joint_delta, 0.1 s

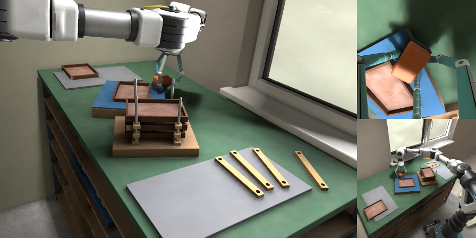R joints 80 70 -75 61 -88 89 -47, 561 -554 858, 2 13 -99, -80 -59 -9, 44, tips 0 -44 198, 16 14 197, -17 12 197. Torso joints 299. Base. Camera -606 -572 1290, 90 -4 -44, -1 -100 8

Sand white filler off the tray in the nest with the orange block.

R519475486461500505485485t500539490i502475496m498479496 B500500500
